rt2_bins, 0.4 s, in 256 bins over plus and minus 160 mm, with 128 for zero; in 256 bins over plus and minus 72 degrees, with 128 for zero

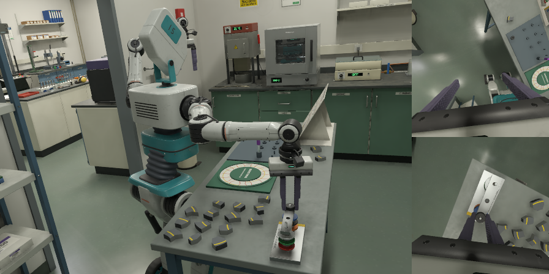R -82 -740 932, 0 2 -100, -61 79 2, 28. L 437 243 1277, 0 0 -100, 0 -100 0, 128. Base. Camera -919 -1236 1519, 66 67 -32, 69 -72 -10

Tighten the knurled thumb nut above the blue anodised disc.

0 128 129 128 128 129 102 219 128 128 128 128 128 128 0 128 128 128
